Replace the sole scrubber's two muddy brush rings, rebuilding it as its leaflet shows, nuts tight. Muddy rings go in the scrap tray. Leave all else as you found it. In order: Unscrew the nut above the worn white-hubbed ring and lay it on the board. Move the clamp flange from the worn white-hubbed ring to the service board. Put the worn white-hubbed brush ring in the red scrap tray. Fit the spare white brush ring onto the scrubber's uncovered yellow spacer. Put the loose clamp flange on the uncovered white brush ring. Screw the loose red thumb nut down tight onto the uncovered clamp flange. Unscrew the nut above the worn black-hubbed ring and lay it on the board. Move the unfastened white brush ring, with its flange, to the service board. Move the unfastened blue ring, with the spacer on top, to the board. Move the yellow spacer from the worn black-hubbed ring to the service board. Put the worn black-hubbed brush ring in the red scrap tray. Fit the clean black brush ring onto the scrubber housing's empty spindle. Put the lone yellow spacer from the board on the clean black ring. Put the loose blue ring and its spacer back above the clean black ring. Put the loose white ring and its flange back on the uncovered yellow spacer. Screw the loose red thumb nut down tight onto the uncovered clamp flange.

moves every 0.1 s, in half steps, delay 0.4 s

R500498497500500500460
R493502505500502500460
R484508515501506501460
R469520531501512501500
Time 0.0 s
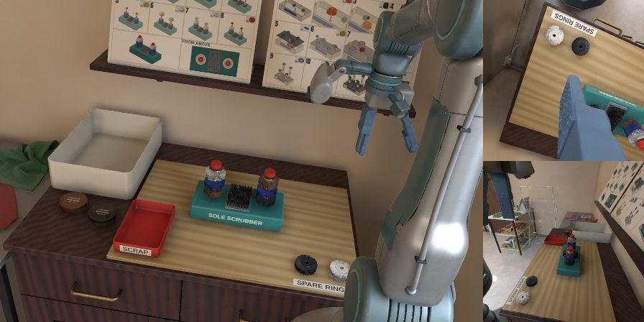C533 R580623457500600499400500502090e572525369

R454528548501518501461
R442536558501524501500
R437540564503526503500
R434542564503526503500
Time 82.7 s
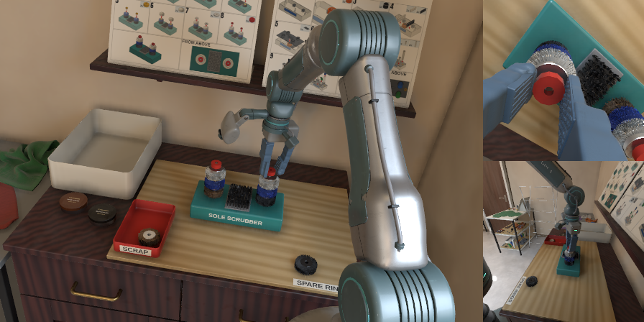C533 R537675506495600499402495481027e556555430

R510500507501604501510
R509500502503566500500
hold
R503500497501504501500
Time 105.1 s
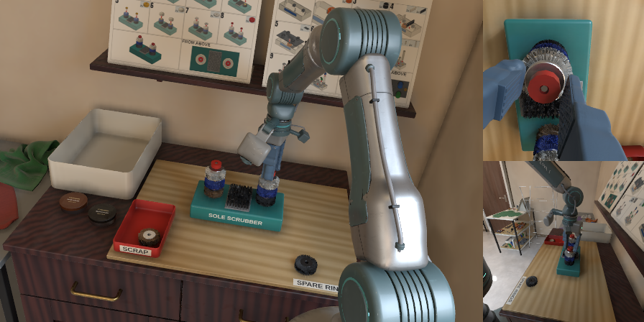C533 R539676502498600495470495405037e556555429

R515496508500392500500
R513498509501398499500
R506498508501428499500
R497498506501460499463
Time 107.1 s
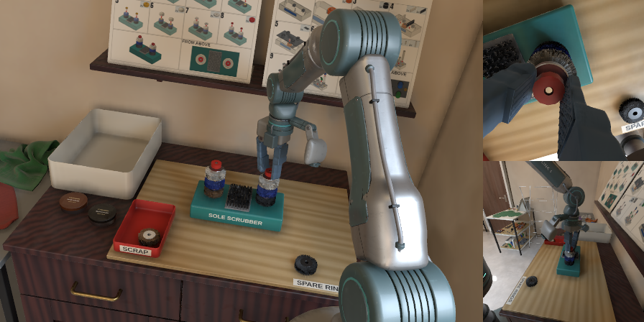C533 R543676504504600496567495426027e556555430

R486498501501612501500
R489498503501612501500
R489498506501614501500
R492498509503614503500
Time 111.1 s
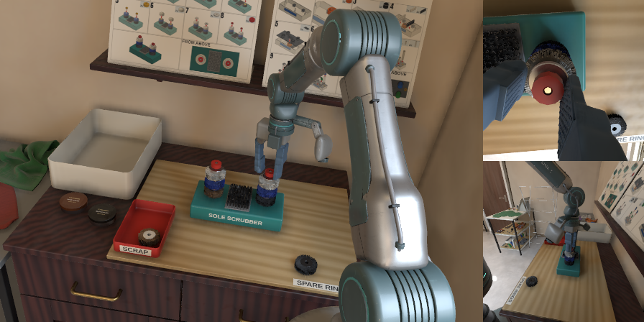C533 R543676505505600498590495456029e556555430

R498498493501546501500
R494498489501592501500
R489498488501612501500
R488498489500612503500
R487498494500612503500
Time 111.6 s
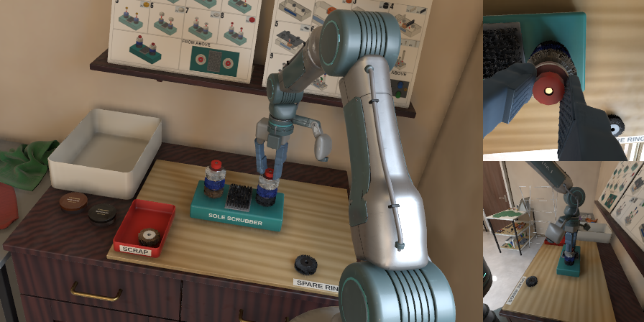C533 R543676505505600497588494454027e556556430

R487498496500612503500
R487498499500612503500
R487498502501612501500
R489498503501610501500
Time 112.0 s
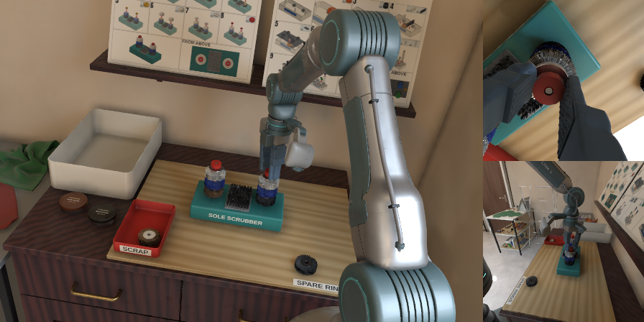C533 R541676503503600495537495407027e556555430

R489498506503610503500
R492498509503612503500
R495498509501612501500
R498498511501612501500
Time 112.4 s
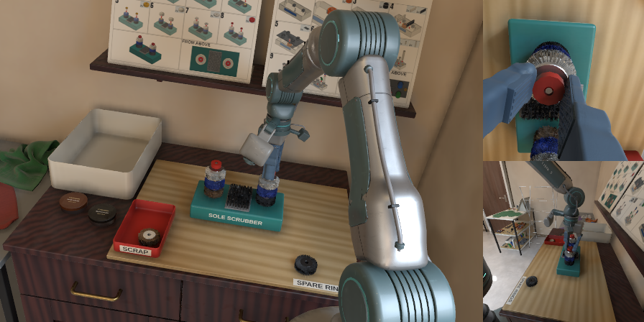C533 R539676503499600495456495410027e556556430

R501498511501612501500
R503498511501612501500
R505498510503612500500
R508498510503614500500
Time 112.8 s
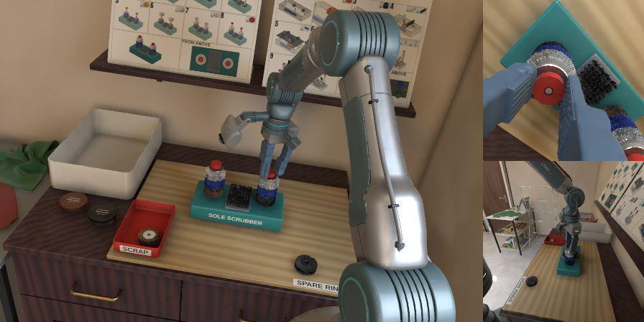C533 R537676505495600498405495471027e556556430

R509498508501606501500
R507498504501568501500
R506498500500528500500
hold
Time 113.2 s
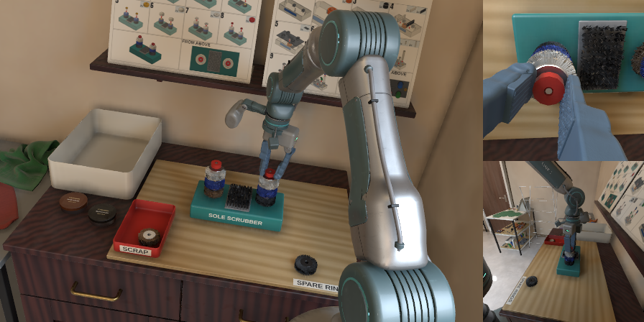C533 R537676508496600502413495549027e556556430

hold
R503498497500502500510
hold
hold
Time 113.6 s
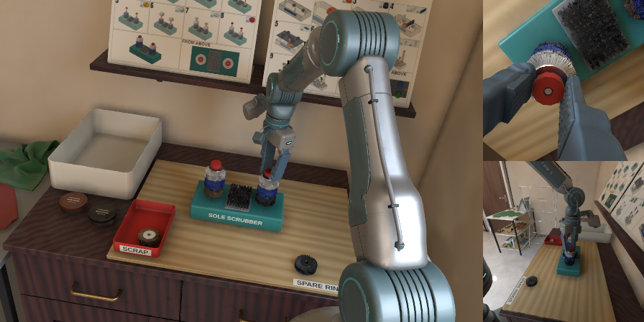C533 R538676509497600504447495585028e556556430

hold
R503498497500502500500
hold
hold
R500496500
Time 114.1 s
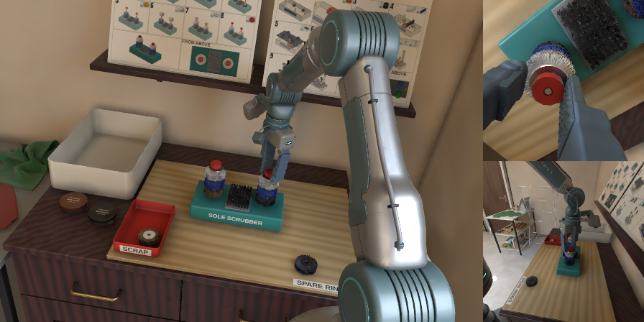C533 R538676509497600504448495585038e556556430

R499492501
R499478501
R499464499500498500500
R487460499500492500500
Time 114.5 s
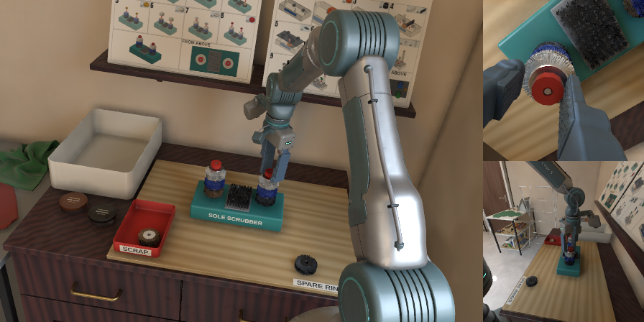C533 R538676509497600504449495586038e556556430

R469466502500484500500
R439474502500470500500
R415482504500460500500
R400490504500454500500
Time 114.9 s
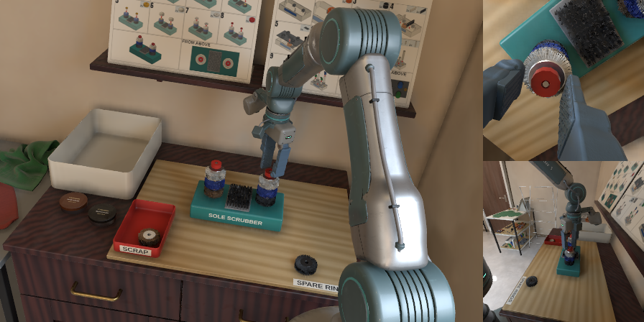C533 R537672510498600504448495585038e556555429

R395496502501452501500
R398500502501454501500
R408504503499458501500
R432508503499468501500
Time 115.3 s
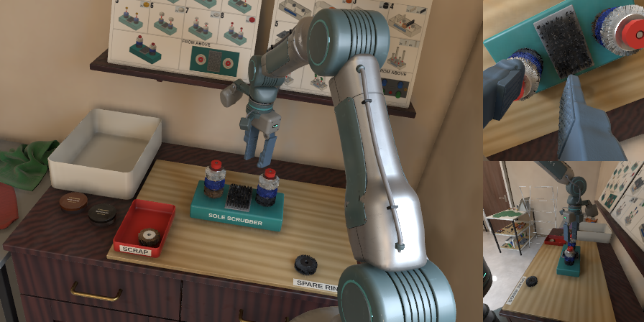C533 R523667511497600503429496570038e551555428

R459512501500478503500
R483506498
R497498497501496501500
hold
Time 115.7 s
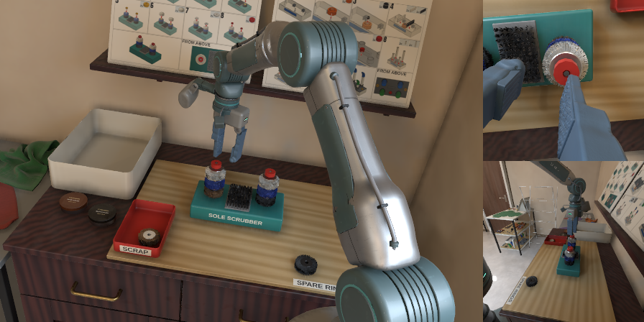C533 R502668512496600502410496544038e540562431

hold
hold
hold
hold
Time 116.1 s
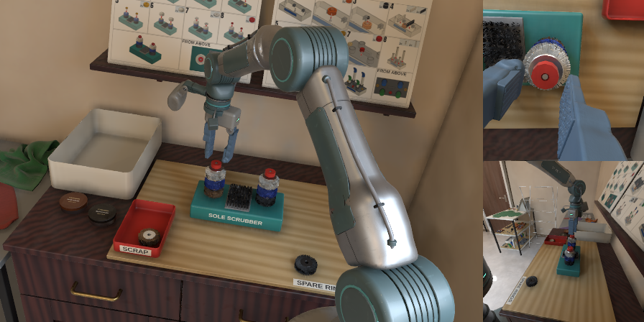C533 R498669512496600502407495537038e537565432

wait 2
R504506496
R504516496
R504526496500502500500
R504528498
R506522497
R507508495
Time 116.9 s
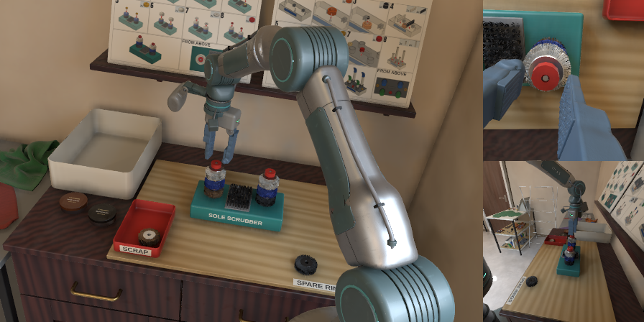C533 R499671512496600502407495537038e537565432

R507500495
hold
hold
R503496497501500501462
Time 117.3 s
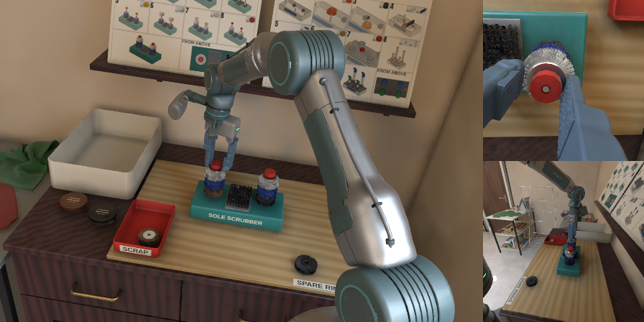C533 R499676512496600502408495538038e537567433

hold
R503496497500500500500
hold
hold
hold
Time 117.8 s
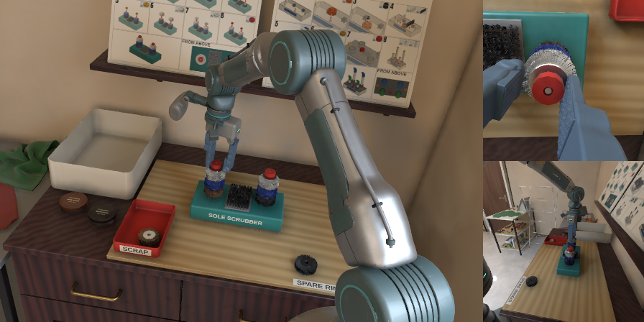C533 R500676512495600502408495538038e537566433

hold
hold
R501496493500454500500
R501496487500408500500
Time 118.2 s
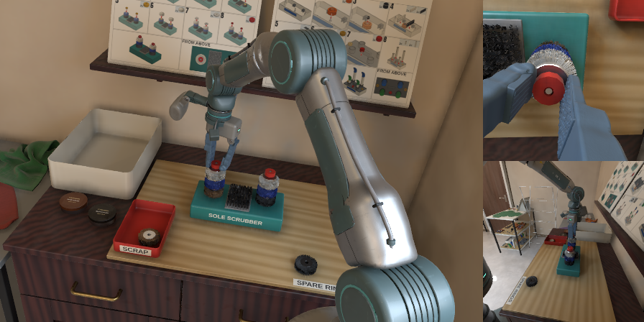C533 R500676512495600502408495538027e537566433

R503496484500388500500
R505496486499388499500
R508496485499386499500
R511496488500386500500
R512496489501388499500
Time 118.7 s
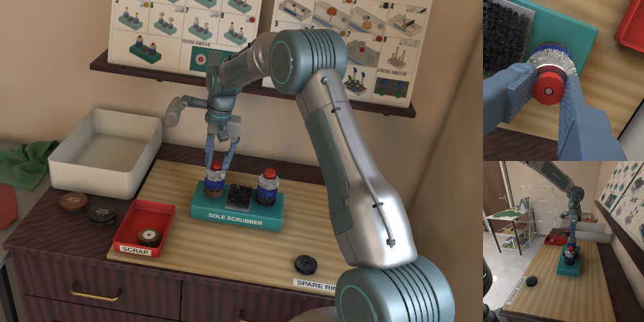C533 R499676510494600500400494496027e537566433

R515496492501388499500
R515496495500388497500
R515496498501388499500
R516496501501388499500
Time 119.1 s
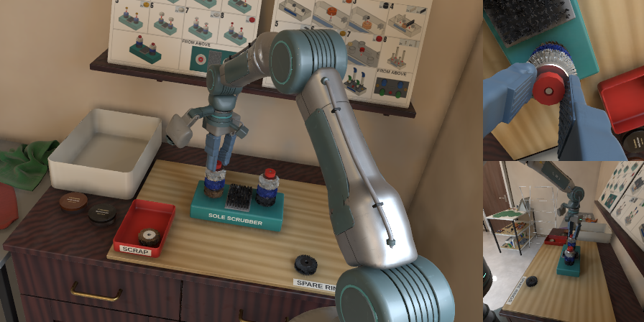C533 R501676508496600496436494423027e537566433

R516496503501386499500
R514496505501386499500
R512496508501388499500
R510496509501388499500
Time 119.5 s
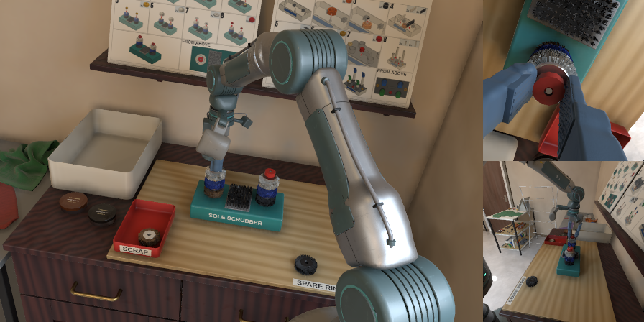C533 R504676507501600494523494403027e537566433

R508496512501388499500
R505496512501388499500
R502496513503396500510
R502496507503434500500
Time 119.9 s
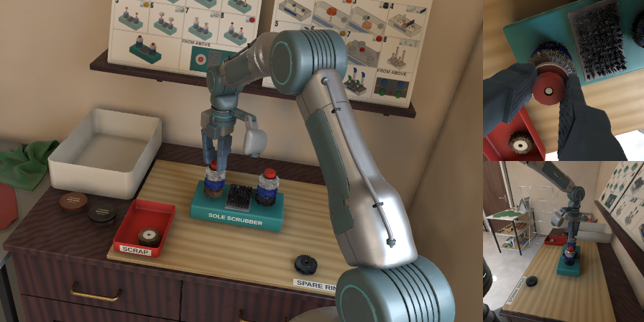C533 R506676508504600496582495443027e537566433

R501496501503476500500
R501498499501496499500
R503498497500502500500
R506498497500512500500
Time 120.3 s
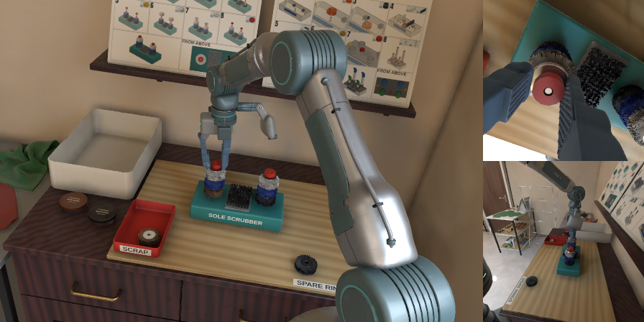C533 R506676511505600500599495516037e537567434

R508498494500526500500
R508496488500562500500
R503496481501600501500
R499496480501618501500
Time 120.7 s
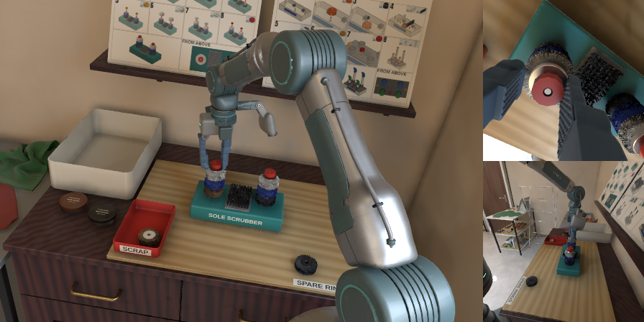C533 R507676511505600501598495520037e537567433

R493496481500620500500
R491498483499620501500
R488498486499620501500
R487498491499620501500
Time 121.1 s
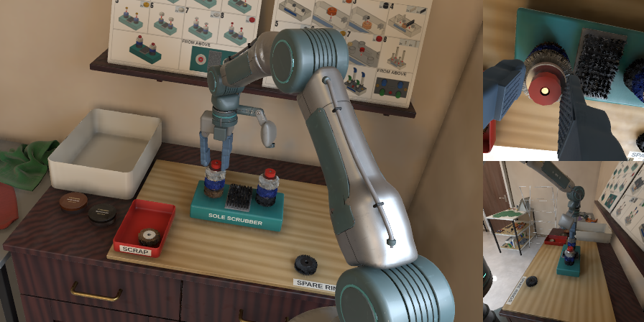C533 R507676509505600499594495467037e538566433

R484498494499620501500
R484498497500620503500
R483496501501620501500
R485496505501620501500
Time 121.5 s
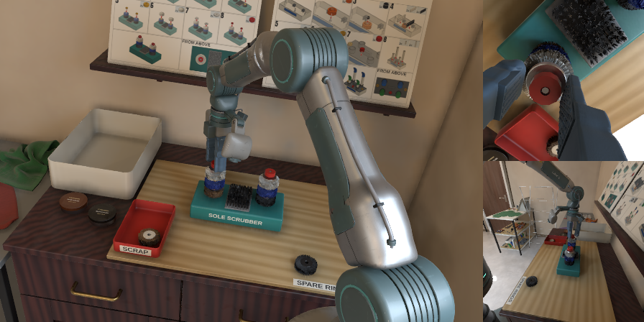C533 R504676506502600495523495403037e537566433

R488496508499620501500
R492496512500620503500
R495496514501620501500
R497496516501620501500
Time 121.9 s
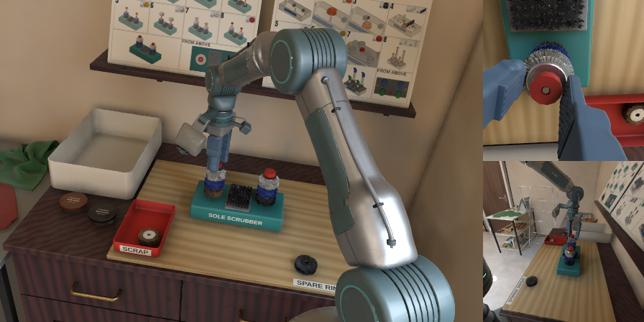C533 R501676507498600496448495414037e537566433

R501496514501614501500
R506498508501580501500
R510498501501542501463
R507496498500516500500
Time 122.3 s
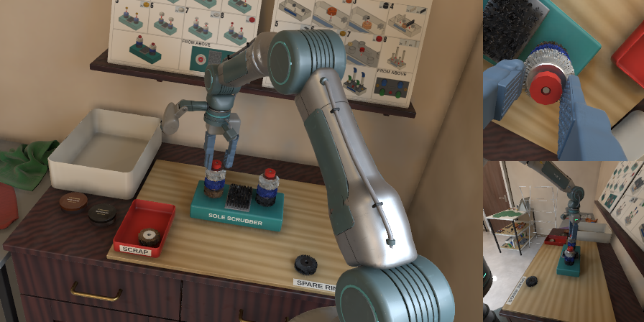C533 R499676510495600499401495486037e537566433

R504496498
hold
hold
hold
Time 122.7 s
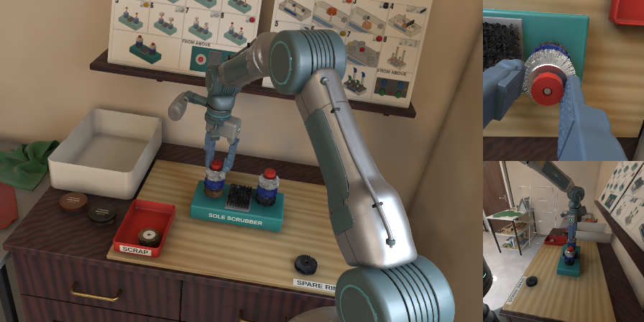C533 R499676512495600502407495536036e537566433

R501496493501454499500
R501496487501408499500
R503496484500388500500
R506496484500388500500
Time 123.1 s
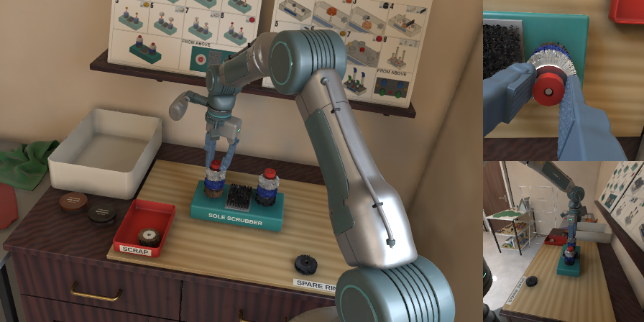C533 R500676512495600501407495536027e537567433

R509496487500388500500
R511496488499388499500
R512496489499388499500
R515496492499388499500
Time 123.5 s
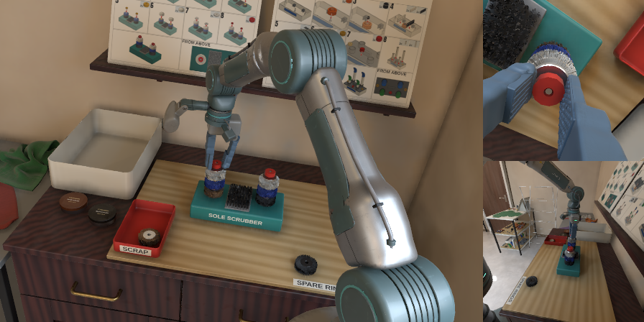C533 R500676509495600499404495474027e537566433

R515496495500388497500
R515496498500388497500
R516496501501388499500
R516496503501388499500
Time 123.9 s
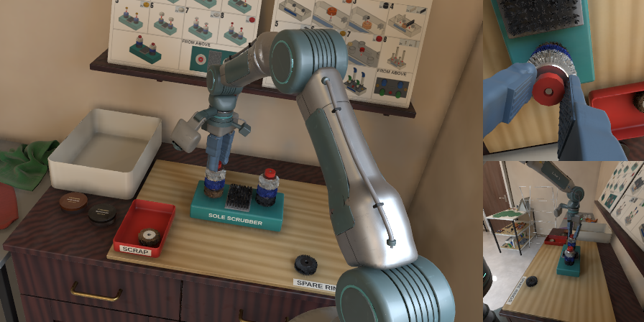C533 R501676507497600495454495412027e537566433

R513496506501388499500
R513496509501388499500
R509496511501388499500
R508496512501388499500
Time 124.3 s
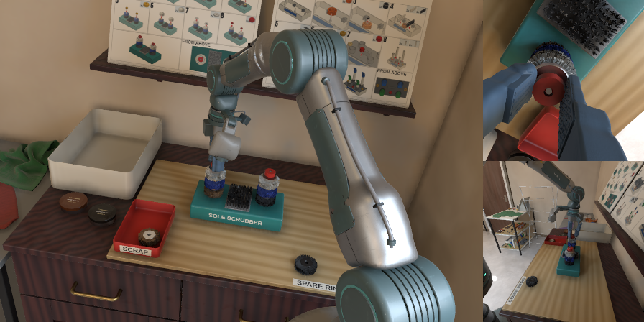C533 R504676507501600495534495406027e537566433

R505496512501388499500
R502496513501396499510
R502496507503434500500
R501496501503476500500
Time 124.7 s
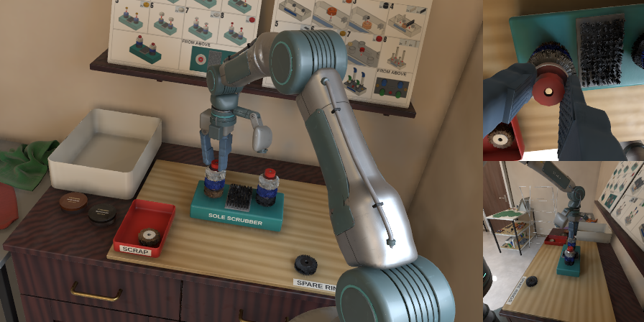C533 R506676509504600497592495461027e537567434

R501496499
hold
R506496497500510500500
R508496494500526500500
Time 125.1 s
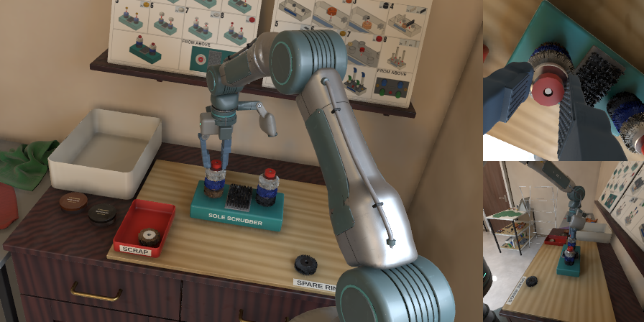C533 R506676512505600501598495521037e537567434

R508496488500564500500
R503498481500600500500
R499498480500616500500
R495498482500620500500
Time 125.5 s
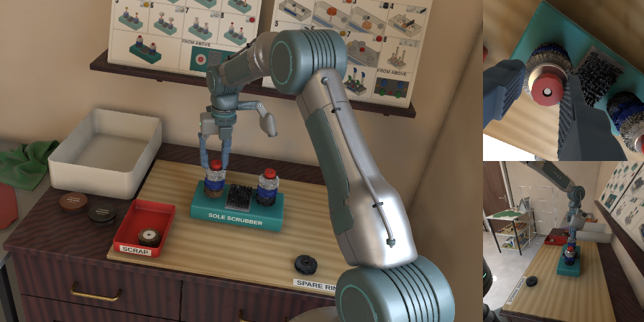C533 R507676511505600501599495512037e538566433

R491498483499620501500
R486498485500620503500
R487496488500620500500
R485496492500620500500
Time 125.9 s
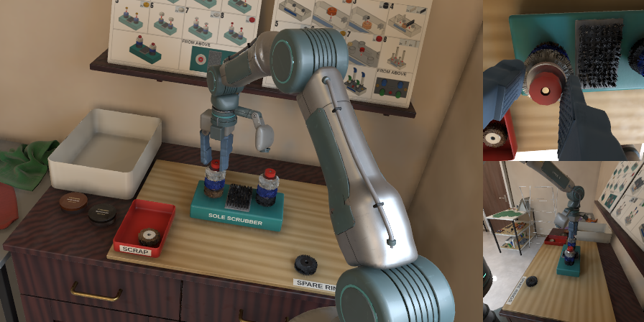C533 R507676508505600497585494447037e538566433

R483498498500620503500
R485498502500620503500
R486496506500620503500
R488496508501620501500
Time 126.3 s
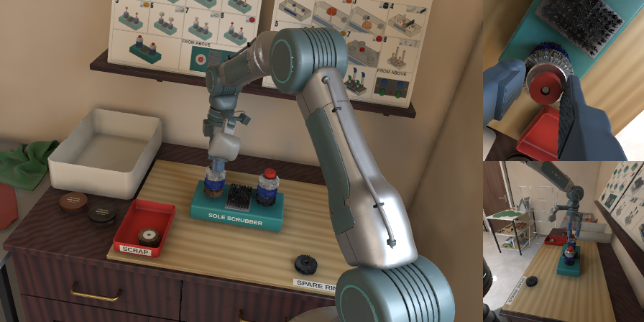C533 R504676506502600495513495401037e537565433

R491496510501620501500
R494496513500620503500
R498496517500620503500
R502498515501612501500
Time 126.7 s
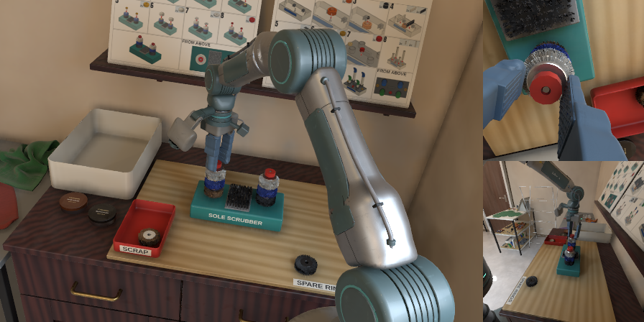C533 R500676507497600496431495428037e537566433

R506498508500580500500
R508496500500544500463
R507496498
R506496497503504500500
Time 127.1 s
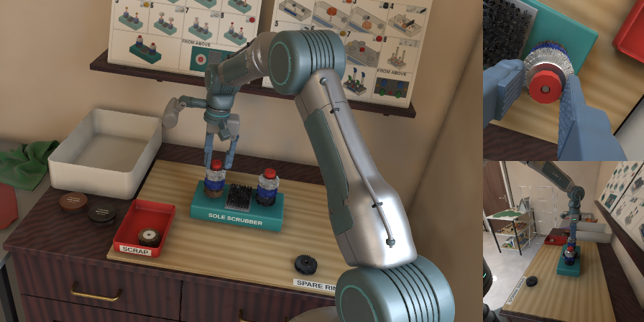C533 R499676511495600500400495507037e537567433

hold
hold
hold
hold
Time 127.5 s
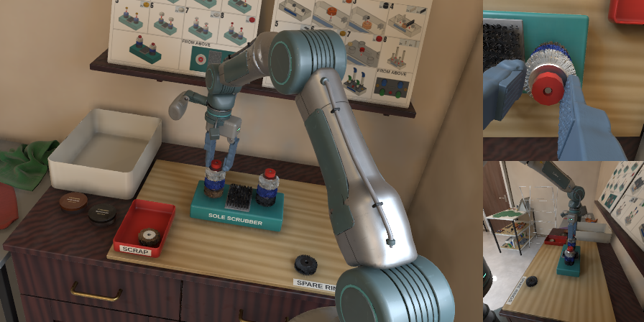C533 R499676512495600501407495536030e537566433

hold
R501496493499454499500
R501496487499408499500
R503496484499388499500
R505496486499386499500
R509496487499388499500
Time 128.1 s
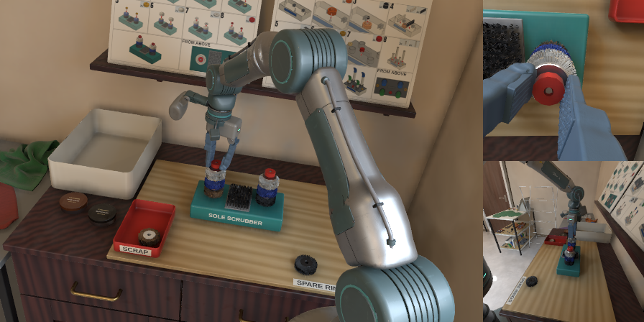C533 R500676512495600502407494536027e537566433

R511496488500388500500
R512496489501388499500
R515496492501388499500
R515496495500388497500
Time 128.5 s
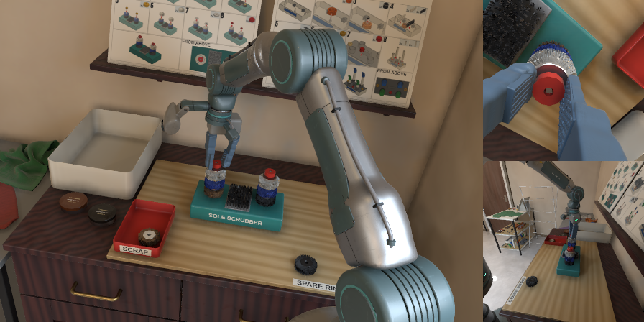C533 R500676509495600498407494464027e537566433

R515496498500388497500
R516496501501388499500
R516496503501388499500
R514496505501388499500
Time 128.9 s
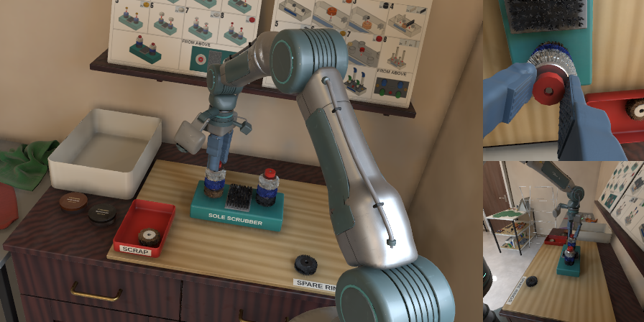C533 R502676507497600495464494407027e538566433

R512496508501388499500
R510496509501388499500
R508496512501388499500
R505496512501390499500
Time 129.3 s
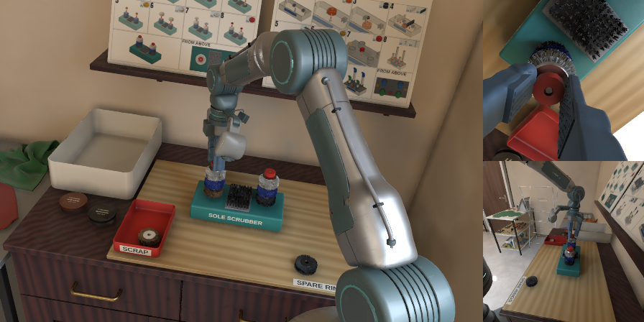C533 R505676507502600495544494410027e537566433

R503496511503396500510
R502496507503434500500
R501496501501476499500
hold
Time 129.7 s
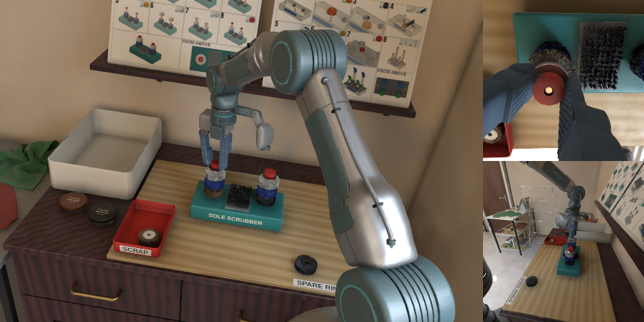C533 R506676510505600498596495472027e537566433

hold
R506498497501510501500
R508498494501526501500
R508498488500564500500
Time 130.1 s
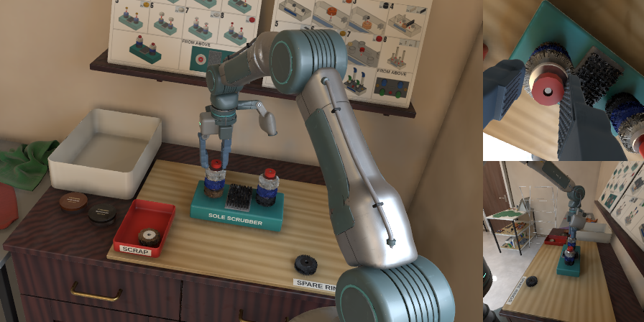C533 R506676512505600501598495521037e537566433

R503496484500600500500
R498498482499616501500
R493496481500618503500
R492496482500620500500
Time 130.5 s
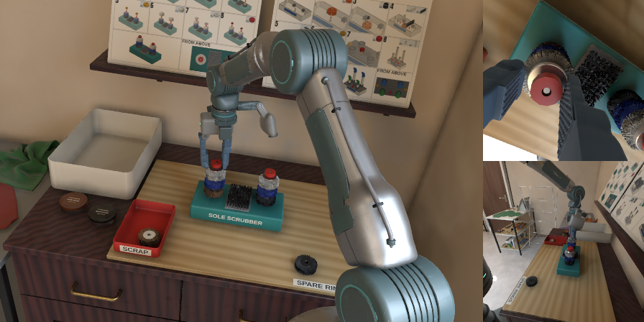C533 R507676511505600501600495507037e538566433

R489496485500620500500
R485500489499620501500
R484498494500618503500
R484498497500618503500
